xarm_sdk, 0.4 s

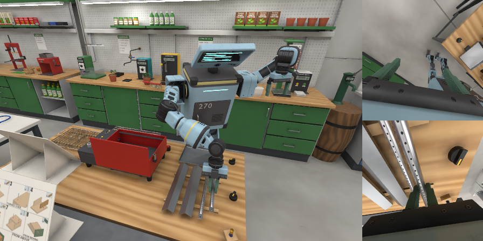R 626 -189 930, 28 -13 -95, 42 91 0, 17. L 298 314 1258, 0 0 -100, 0 -100 0, 110. Base. Camera 1191 -475 1615, -86 20 -46, 22 97 0
right.set_servo_cartesian([626.0, -189.1, 930.0, 179.9, 18.1, 154.9])
right.set_gripper_position(134)
left.set_servo_cartesian([297.9, 314.4, 1258.0, 179.9, -0.1, 0.0])
left.set_gripper_position(850)
base.move(0.0, 0.0, 0.0)

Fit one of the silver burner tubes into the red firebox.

right.set_servo_cartesian([555.3, -242.4, 997.0, 179.4, 17.6, 169.8])
right.set_gripper_position(0)
left.set_servo_cartesian([297.6, 314.0, 1258.0, 180.0, -0.1, 0.0])
base.move(-0.1, 0.0, 0.0)
